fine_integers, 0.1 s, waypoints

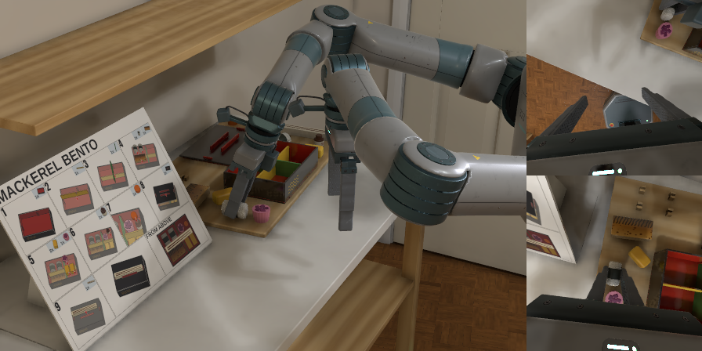R 707 -91 34, 29 -14 -95, -42 -91 0, 29. L 516 84 124, 0 0 -100, 0 -100 0, 128. Base. Camera 755 1481 880, -6 -90 -44, -100 7 0
70699,-9084,3439,29616,-6448,4913,2872,51595,8409,12419,-31409,-5,27,12800,0,0,0

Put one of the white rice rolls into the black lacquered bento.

70588,-9231,7108,29623,-6450,4935,2771,51606,8324,12467,-31407,-5,10,12800,-11,2,-4
